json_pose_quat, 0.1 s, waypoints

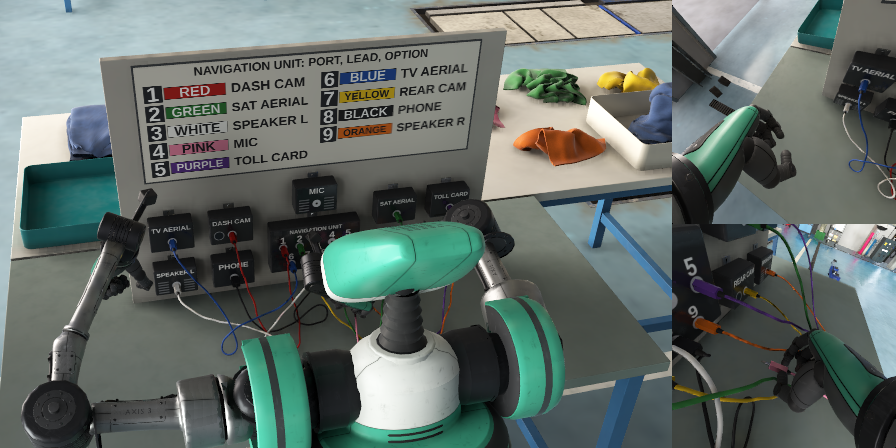R 542 -69 50, 36 -2 -93, -3 -100 0, 2, tips 18 34 107, 19 56 109, 6 45 62, -11 43 55, -22 42 50. L 459 389 249, 10 -40 -91, -62 -74 26, 10, tips 17 -29 106, 18 -65 108, 6 -44 74, -10 -40 66, -21 -39 59. Base. Camera -833 367 1272, 79 -23 -57, -25 -97 3
{"right": {"position": [0.542, -0.069, 0.050], "rotation": [0.005, 0.983, -0.016, 0.181], "gripper": 0.002, "thumb": [0.018, 0.034, 0.107], "index": [0.019, 0.056, 0.109], "middle": [0.006, 0.045, 0.062], "ring": [-0.011, 0.043, 0.055], "little": [-0.022, 0.042, 0.050]}, "left": {"position": [0.459, 0.389, 0.249], "rotation": [0.177, 0.927, -0.311, 0.113], "gripper": 0.010, "thumb": [0.017, -0.029, 0.106], "index": [0.018, -0.065, 0.108], "middle": [0.006, -0.044, 0.074], "ring": [-0.010, -0.040, 0.066], "little": [-0.021, -0.039, 0.059]}, "base": [0.000, 0.000, 0.000]}

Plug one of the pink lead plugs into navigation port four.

{"right": {"rotation": [0.006, 0.983, -0.018, 0.181], "gripper": 0.000, "thumb": [0.018, 0.045, 0.101], "index": [0.021, 0.045, 0.102], "middle": [0.006, 0.044, 0.062], "ring": [-0.010, 0.042, 0.055], "little": [-0.021, 0.041, 0.051]}, "left": {"position": [0.459, 0.389, 0.250], "gripper": 0.011, "index": [0.017, -0.066, 0.107], "ring": [-0.010, -0.040, 0.065], "little": [-0.021, -0.039, 0.060]}, "base": [-0.001, 0.000, 0.000]}
